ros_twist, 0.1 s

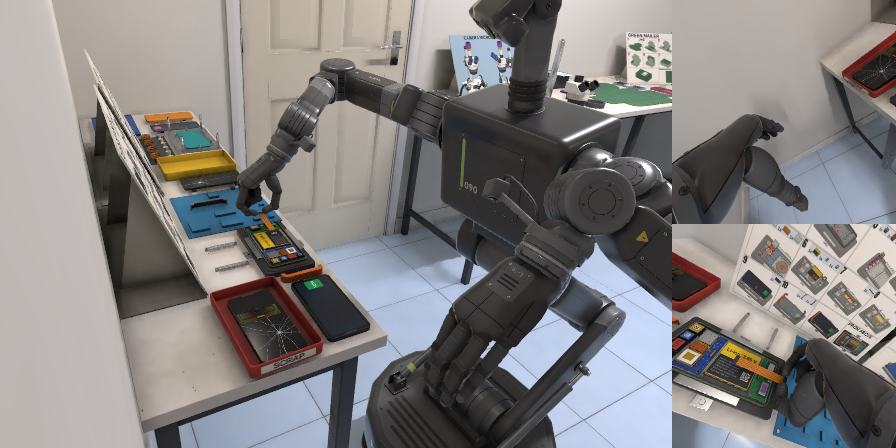R 460 -308 836, 2 15 -99, 99 -11 0, 4, tips 18 33 106, 19 59 108, 6 45 62, -10 42 56, -22 41 51. L 453 301 939, 0 0 -100, -100 0 0, 96, tips 15 12 123, 21 -106 124, 4 -106 125, -13 -107 122, -28 -104 102. Base. Camera 815 553 1341, -47 -73 -49, -85 52 6

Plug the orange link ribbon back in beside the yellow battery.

right_twist: {linear: {x: 0.008, y: 0.086, z: -0.025}, angular: {x: 0.03, y: -0.02, z: 0.00}}
right_gripper: {position: 0.000}
right_thumb: {thumb_x: 0.000, thumb_y: 0.000, thumb_z: 0.000}
right_index: {index_x: 0.000, index_y: 0.000, index_z: 0.000}
right_middle: {middle_x: 0.000, middle_y: 0.000, middle_z: 0.000}
right_ring: {ring_x: 0.000, ring_y: 0.000, ring_z: 0.000}
right_little: {little_x: 0.000, little_y: 0.000, little_z: 0.000}
left_twist: {linear: {x: 0.000, y: 0.000, z: 0.000}, angular: {x: 0.00, y: 0.00, z: 0.00}}
left_gripper: {position: 0.096}
left_thumb: {thumb_x: 0.000, thumb_y: 0.000, thumb_z: 0.000}
left_index: {index_x: 0.000, index_y: 0.000, index_z: 0.000}
left_middle: {middle_x: 0.000, middle_y: 0.000, middle_z: 0.000}
left_ring: {ring_x: 0.000, ring_y: 0.000, ring_z: 0.000}
left_little: {little_x: 0.000, little_y: 0.000, little_z: 0.000}
cmd_vel: {linear: {x: 0.000, y: 0.000}, angular: {z: 0.00}}
